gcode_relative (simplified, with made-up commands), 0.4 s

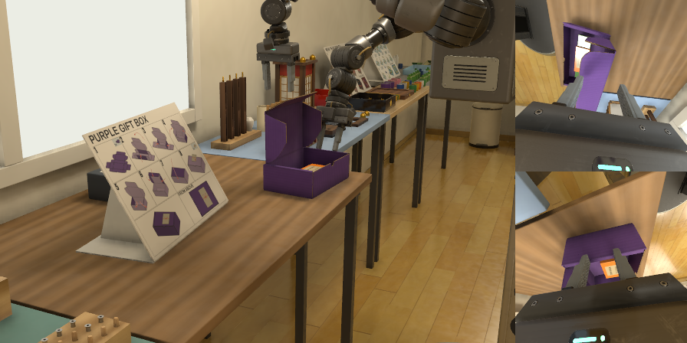R 518 -140 87, 1 42 -91, -100 2 0, 44. L 585 48 292, 0 -10 -100, 100 -1 1, 63. Base. Camera -255 1600 546, 49 -83 -27, -86 -51 0

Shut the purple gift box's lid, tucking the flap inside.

T1 G91 G1 X0.0 Y0.4 Z-1.3 A0.0 B0.0 C0.0 S43.7
T2 G91 G1 X-6.9 Y-45.1 Z-56.4 A3.7 B0.3 C-0.2 S65.9
